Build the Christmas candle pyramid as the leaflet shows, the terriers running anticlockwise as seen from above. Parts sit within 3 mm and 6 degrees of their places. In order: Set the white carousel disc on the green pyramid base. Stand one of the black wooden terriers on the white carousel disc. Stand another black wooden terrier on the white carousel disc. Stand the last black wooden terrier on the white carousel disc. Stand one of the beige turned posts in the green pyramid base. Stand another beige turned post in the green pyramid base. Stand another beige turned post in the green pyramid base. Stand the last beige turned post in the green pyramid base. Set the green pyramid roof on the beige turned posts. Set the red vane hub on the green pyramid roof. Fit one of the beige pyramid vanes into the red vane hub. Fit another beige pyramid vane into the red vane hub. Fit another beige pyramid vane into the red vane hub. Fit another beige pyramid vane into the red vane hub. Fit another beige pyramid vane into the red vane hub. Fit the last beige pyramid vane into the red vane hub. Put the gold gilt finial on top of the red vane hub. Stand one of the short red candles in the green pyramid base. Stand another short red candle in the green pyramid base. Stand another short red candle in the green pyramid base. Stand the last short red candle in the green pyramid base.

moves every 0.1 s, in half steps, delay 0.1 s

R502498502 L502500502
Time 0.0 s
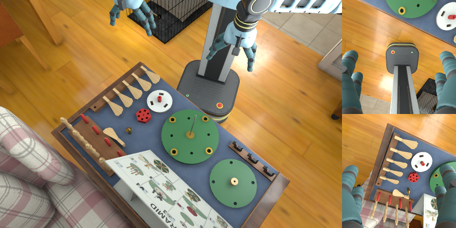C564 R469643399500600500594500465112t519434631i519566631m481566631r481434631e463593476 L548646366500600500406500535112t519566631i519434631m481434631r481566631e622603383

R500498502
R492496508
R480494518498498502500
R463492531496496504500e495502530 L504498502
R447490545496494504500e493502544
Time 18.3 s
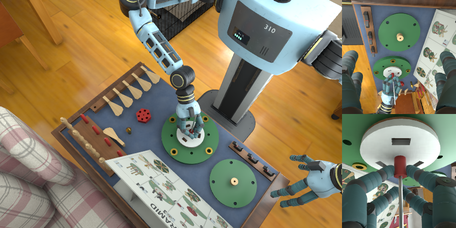C564 R521706326519576438596499528011t519489630i519515630m481505630r481495630e470635418 L581663274467593513436488424112t519566631i519434631m481434631r481566631e664631302

hold
R498500504t500510497i500482492m500484492r500516492
Rt500503499i500494498m500495498r500505498
Rt500499500i500501500m500501500r500499500
R498498508t500497500i500503500m500503500r500497500
R494490522t500495500i500505500m500505500r500495500
R491482540t500489500i500511500m500514500r500486500
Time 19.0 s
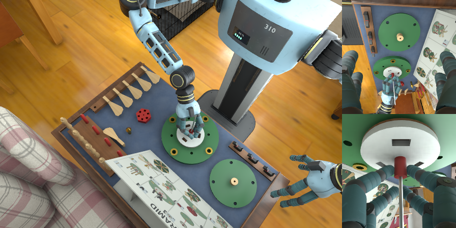C564 R521706326519577438596499528015t519486630i519518630m481507630r481493630e470635418 L580663274467593513436488424112t519566631i519434631m481434631r481566631e664631302

R493474562502496502500t500492500i500508500m500514500r500486500
R503472576506492504500i500502500m500511500r500489500
R534476585512486508500i500497500e495466536
R568486585516480512500m500502501r500498501e502470500
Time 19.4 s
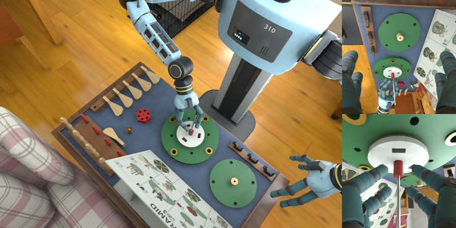C564 R520702335519577439595500530032t519477631i519526631m481521630r481479630e468632427 L580663275467593513436488424112t519566631i519434631m481434631r481566631e664631302

R599492564520474516500e511470446
R617498536522468516500e524472400
R626498500524466516500t500500501i500500501e545474359
R621500470524464514500e565476349
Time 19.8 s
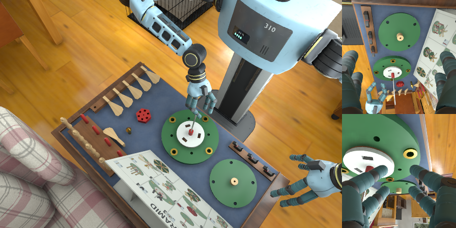C564 R534700347520585451590504543029t519477631i519523631m481523631r481477631e469627421 L580663275467594513436488424112t519566631i519434631m481434631r481566631e664631302

R609502438522464512500e577484356
R590504414520466510500
R566510397518470508500
R542518393516474506500
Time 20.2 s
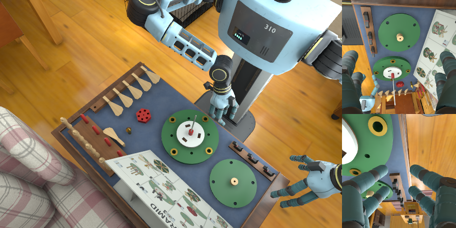C564 R554701338521592468579503562030t519477631i519523631m481523631r481477631e482624395 L581663274467594513436488424112t519566631i519434631m481434631r481566631e664631302

R524534416510480502500
R513548450
R506540480500496500500
hold
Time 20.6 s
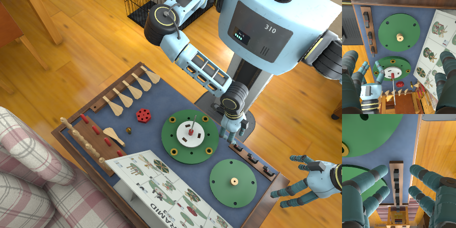C564 R560707323522595479570499572030t519477631i519523631m481523631r481477631e494630383 L581663274467594513436488424112t519566631i519434631m481434631r481566631e664631302

hold
hold
hold
hold
R498498500
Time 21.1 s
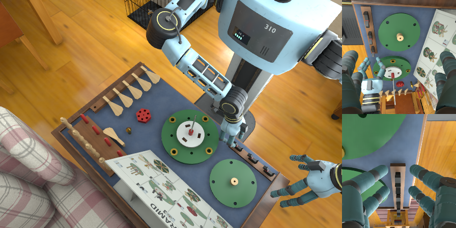C564 R560710322522595479569500572030t519477631i519523631m481523631r481477631e495632382 L580663274467593513436488424112t519566631i519434631m481434631r481566631e664631302

hold
hold
hold
R502514500t500506500i500494500m500494500r500506500
R504528498
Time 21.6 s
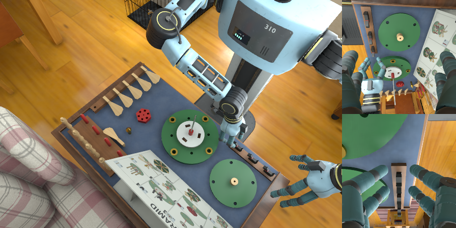C564 R560709321522595479569500572030t519477631i519523631m481523631r481477631e495632382 L580663274467593513436488424112t519566631i519434631m481434631r481566631e664631302

R504532498t500506500i500494500m500494500r500506500
R504526500t500506500i500494500m500494500r500506500
R500516500t500506500i500494500m500494500r500506500
Rt500506500i500494500m500494500r500506500
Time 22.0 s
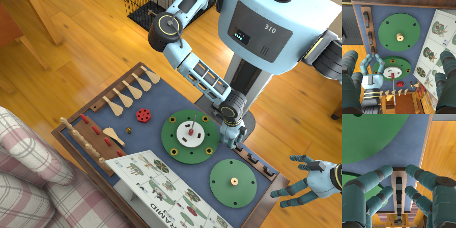C564 R561714321522595479569500572015t519484632i519516631m481516631r481484631e496635381 L580663274467593513436488424112t519566631i519434631m481434631r481566631e664631302

Rt500506500i500494500m500494500r500506500
Rt500506500i500494500m500497500r500503500
Rt500506499i500494499m500499499r500500499
Rt500503498i500495498m500493497r500507497
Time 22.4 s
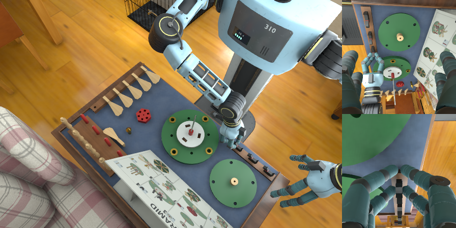C564 R561715321522595479569500572001t519492632i519509632m481512632r481488632e496636381 L580663274467593513436488424112t519566631i519434631m481434631r481566631e664631302

Rt500509495i500485492m500481492r500519492
Rt500504498i500493496m500490496r500511496
Rt500501500i500497499m500493498r500507498
Ri500498499
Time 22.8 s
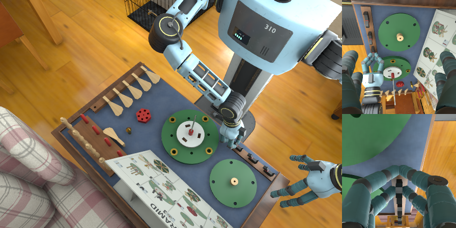C564 R561715321522595479569500572000t519495630i519506630m481511632r481489631e496636381 L580663274467593513436488424112t519566631i519434631m481434631r481566631e664631302

Rt500501499
Rm500493497
Rr500507497
R500498504
R500492504
R500484504t500502499
R500466512500498500500
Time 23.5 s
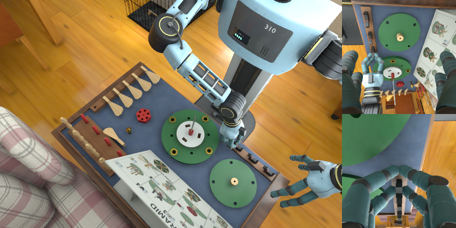C564 R561715321522595479569500572000t519494630i519507631m481511632r481489632e496635381 L580663274467593513436488424112t519566631i519434631m481434631r481566631e664631302

R501452526500496500500
R501456562500488500500
R500468596500482500500
R486482618500476500500e447470551
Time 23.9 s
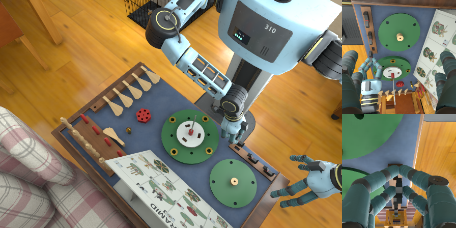C564 R561708325523595479568500574000t519494630i519507631m481511632r481489632e493631383 L580663274467593513436488424112t519566631i519434631m481434631r481566631e664631302

R470486623500474500500e441470563
R454490619500470500500e436476577
R440492613502468500500e436482589
R426492603502466500500e438486603
